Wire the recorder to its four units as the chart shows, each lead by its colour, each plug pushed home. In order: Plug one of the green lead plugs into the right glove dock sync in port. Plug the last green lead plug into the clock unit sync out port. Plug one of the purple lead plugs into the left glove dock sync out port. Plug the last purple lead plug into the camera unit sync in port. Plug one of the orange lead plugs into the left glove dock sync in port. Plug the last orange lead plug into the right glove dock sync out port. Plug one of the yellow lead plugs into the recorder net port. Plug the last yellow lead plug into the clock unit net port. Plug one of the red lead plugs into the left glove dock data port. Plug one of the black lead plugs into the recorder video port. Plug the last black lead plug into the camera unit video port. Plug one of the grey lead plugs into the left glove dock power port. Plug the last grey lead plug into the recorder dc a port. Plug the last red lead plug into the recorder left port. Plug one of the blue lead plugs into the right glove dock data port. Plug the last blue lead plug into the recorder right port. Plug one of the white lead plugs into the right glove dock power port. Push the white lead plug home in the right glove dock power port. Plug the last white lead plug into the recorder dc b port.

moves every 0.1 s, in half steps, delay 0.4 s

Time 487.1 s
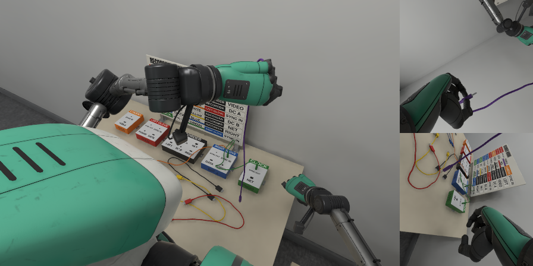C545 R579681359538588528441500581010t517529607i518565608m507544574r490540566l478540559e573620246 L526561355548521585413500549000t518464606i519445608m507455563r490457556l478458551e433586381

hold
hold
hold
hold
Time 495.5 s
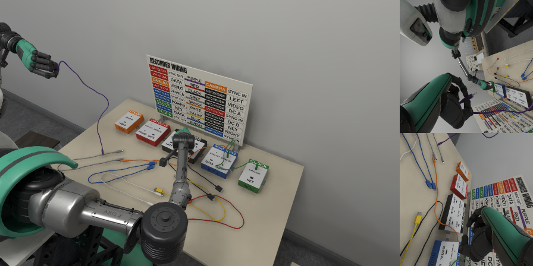C545 R481681415538588528441500581010t517529607i518565608m507544574r490540566l478540559e475620302 L370606436577557528465500594000t519464606i521446608m507455563r490457556l478458551e280644434

L569588569504484494500
L569588567504482492500
R496500508502498496500 L567590567504480492500
R478502545515494481500 L565594565506478490500
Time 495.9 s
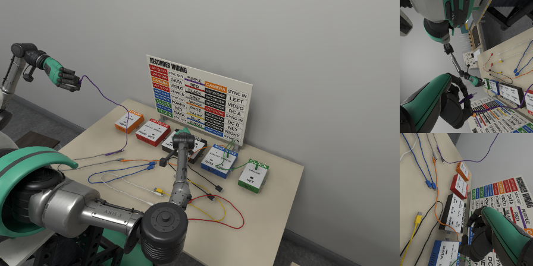C545 R481681415538588528441500581010t517529607i518565608m507544574r490540566l478540559e475620302 L380624446577556531463501593000t519464606i521446608m507455563r490457556l478458551e282651430

R456506588530488463500 L563598563508474490500
R441506612540484456500 L560602559509472488500
R437502615542482454500 L558600559509472488500
R439504615546482454500 L558598559509470488500
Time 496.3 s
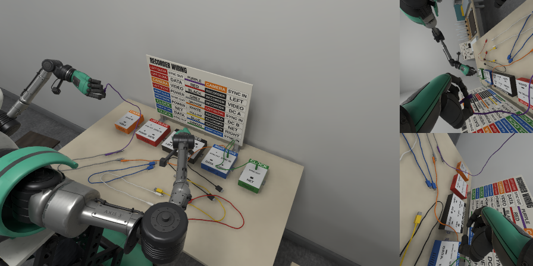C545 R480681416540587529440500580010t517529607i518565608m507544574r490540566l478540559e475621304 L396645462575551542451500587000t519464606i521446608m507455563r490457556l478458551e290660426

R441506618548482456500 L559598561511468488500
R441514620550482456500 L561596565513464489500
R443520618550482458500 L563594569515464489500
R452544596544486464500 L559586565514466491500
